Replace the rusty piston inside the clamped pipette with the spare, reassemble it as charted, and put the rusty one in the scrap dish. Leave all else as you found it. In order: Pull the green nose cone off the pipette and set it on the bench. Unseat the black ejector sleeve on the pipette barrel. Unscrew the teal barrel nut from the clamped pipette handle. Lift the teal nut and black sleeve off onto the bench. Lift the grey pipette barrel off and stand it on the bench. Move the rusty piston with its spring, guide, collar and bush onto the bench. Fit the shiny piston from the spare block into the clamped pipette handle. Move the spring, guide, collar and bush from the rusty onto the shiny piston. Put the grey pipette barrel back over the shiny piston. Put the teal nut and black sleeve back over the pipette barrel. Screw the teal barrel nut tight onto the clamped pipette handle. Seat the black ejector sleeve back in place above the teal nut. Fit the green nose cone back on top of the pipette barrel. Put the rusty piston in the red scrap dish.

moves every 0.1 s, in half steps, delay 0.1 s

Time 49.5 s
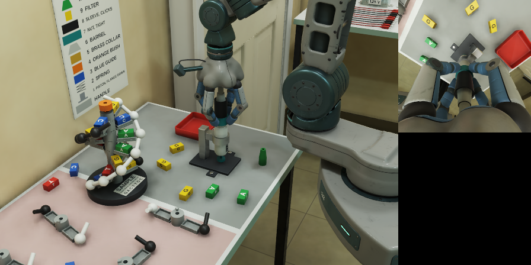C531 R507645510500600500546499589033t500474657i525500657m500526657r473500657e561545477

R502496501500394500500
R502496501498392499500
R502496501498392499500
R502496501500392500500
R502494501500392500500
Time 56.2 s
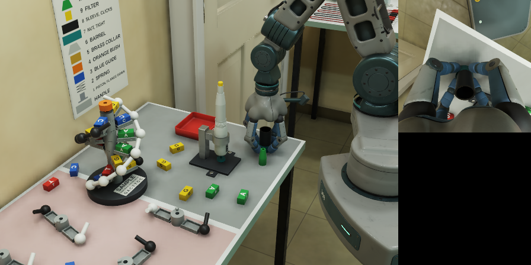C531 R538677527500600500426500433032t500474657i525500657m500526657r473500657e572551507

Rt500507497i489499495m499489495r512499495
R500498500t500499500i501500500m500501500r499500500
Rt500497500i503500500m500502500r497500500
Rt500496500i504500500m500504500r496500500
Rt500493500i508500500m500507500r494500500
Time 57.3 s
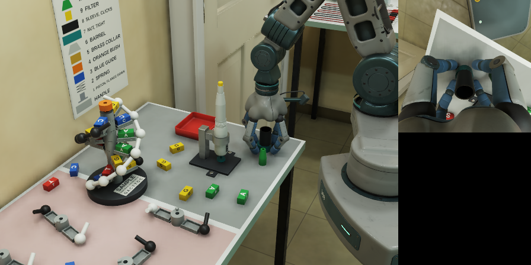C531 R538677527500600500426500433050t500466657i534500657m500534657r466500657e572551507

R500464500
R501448498
R501440498
R500434500
R500432500
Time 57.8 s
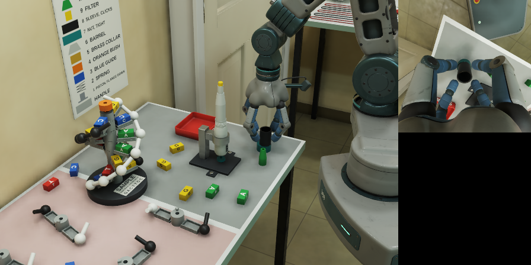C531 R538665526500600500426500433050t500466657i534500657m500534657r466500657e579548503

R498422499500496500500
R496408495500492500500
R495398489498492499500
R491396485498492499500
R484396477498490499500
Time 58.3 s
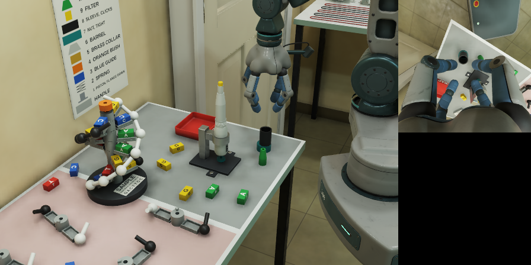C531 R537641525500600500429500429050t500466657i534500657m500534657r466500657e593545494

R478400469498490499500
R467408459498492499500
R453418452501492498500
R431438452501490498500
R412462456498490499500
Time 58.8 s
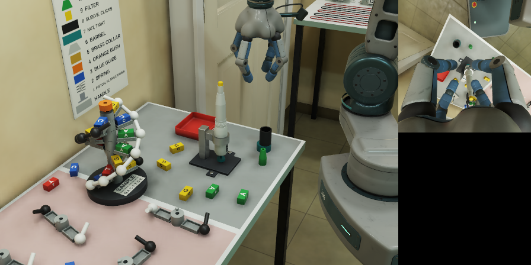C531 R528616515500600501435500424050t500466657i534500657m500534657r466500657e597545491

R408486473498492499500
R414502489500492500500
R439518498
R468534501499498502500
R490554501
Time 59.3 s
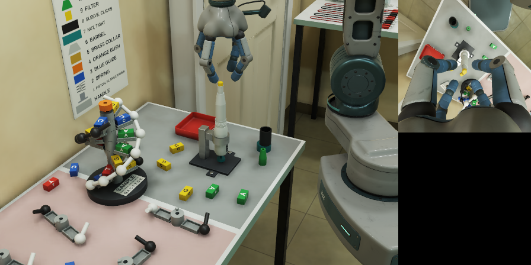C531 R508616510501600500440501420050t500466657i534500657m500534657r466500657e579545494

R499572502e492504512
R500580500
R503578499
R500564500
R500544500
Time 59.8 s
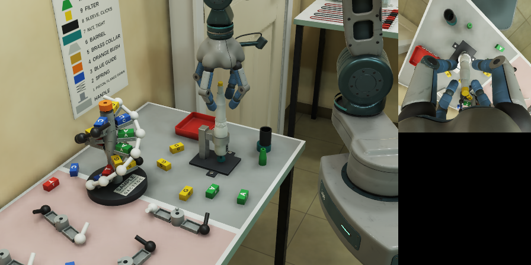C531 R508635510500600500440500420050t500466657i534500657m500534657r466500657e575546496

R502522501
R501508498
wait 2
Rt500501500i498500500m500498500r502500500
Rt500504500i495500500m500495500r505500500
hold
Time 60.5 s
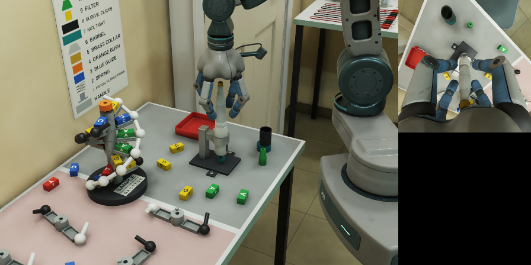C531 R508639510500600500440500420049t500466657i534500657m500534657r466500657e573546497

Rt500504500i495500500m500495500r505500500
Rt500504500i495500500m500495500r505500500
Rt500504500i495500500m500495500r505500500
Rt500504500i495500500m500495500r505500500
Rt500504500i495500500m500495500r505500500
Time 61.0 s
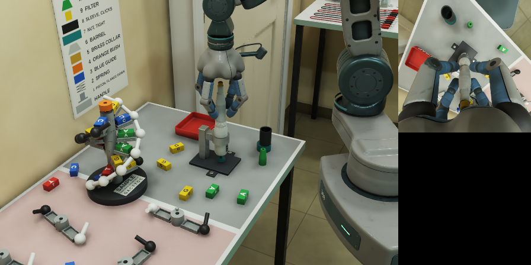C531 R508639510500600500440500420035t500472657i526500657m500527657r473500657e573546497

Rt500504500i495500500m500495500r505500500
Rt500504500i495500500m500495500r505500500
Rt500504500i495500500m500495500r505500500
Rt500504500i499500500m500495500r501500500
Rt500504500m500500499
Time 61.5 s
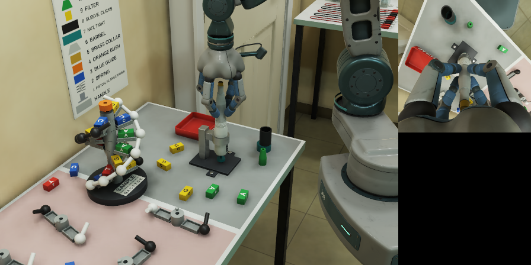C531 R508639510500600500440500420023t500478657i521500658m500521658r479500658e573546497

Rt500502499i494500497m500494497r506500497
Rt500505497i487500494m500488494r512500494
Rt500508495i482500491m500482491r517500491
Ri483500492m500484492r516500492
R500488500i484500492
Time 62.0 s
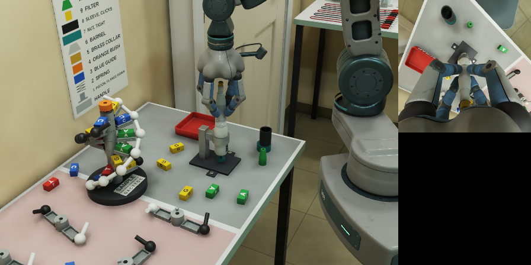C531 R508639510500600500440500420020t500480656i519500657m500519657r481500657e573546497

R500472500
R500460500
R500458500
R500458500
R500458500
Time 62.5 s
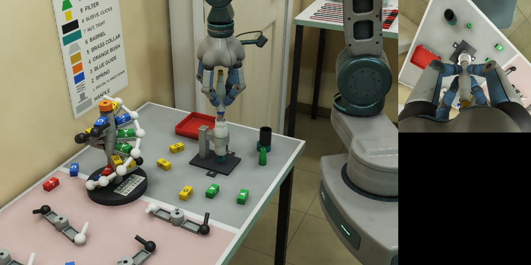C531 R508631510500600500440500420019t500481656i519500657m500519657r481500657e575546496

R500458500
R500458500
R509466489501504498500
R524474475500510500500
R543490456500516500500
